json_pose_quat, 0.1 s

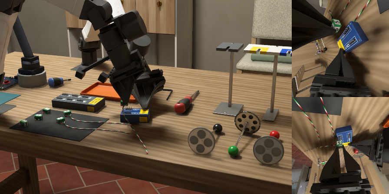R 473 -194 70, 38 16 -91, -33 95 3, 13. L 506 -143 36, 65 -54 -54, -39 36 -84, 0. Camera 999 -1210 487, -39 86 -34, 91 41 -2
{"right": {"position": [0.473, -0.194, 0.070], "rotation": [0.205, -0.159, 0.965, 0.048], "gripper": 0.013}, "left": {"position": [0.506, -0.143, 0.036], "rotation": [0.210, -0.360, 0.799, -0.434], "gripper": 0.000}}

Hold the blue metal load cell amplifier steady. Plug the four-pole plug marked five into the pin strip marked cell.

{"right": {"rotation": [0.205, -0.158, 0.965, 0.048], "gripper": 0.009}, "left": {"position": [0.505, -0.142, 0.034], "rotation": [0.208, -0.360, 0.802, -0.429]}}
